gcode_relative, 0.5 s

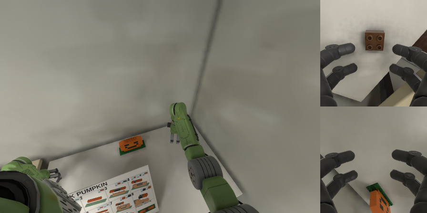R 594 -24 906, 1 -1 -100, -100 -1 -1, 54, tips 18 -35 135, 18 35 135, -18 35 135, -18 -35 136. L 254 687 773, 0 -1 -100, -84 54 0, 55, tips 18 35 136, 18 -35 135, -18 -35 135, -18 35 136. Base. Camera 116 13 1626, 72 9 -69, 13 -99 0

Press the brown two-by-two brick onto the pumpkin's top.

T1 G91 G1 X-0.1 Y0.4 Z0.1 A0.0 B0.0 C0.0 S54.0
T2 G91 G1 X-2.1 Y-3.2 Z-27.4 A0.0 B0.0 C0.0 S30.5
T2 M100 (thumb) 0.0 -12.1 -4.3
T2 M100 (index) 0.0 13.8 -5.2
T2 M100 (middle) 0.0 12.3 -4.0
T2 M100 (ring) 0.0 -12.4 -4.3
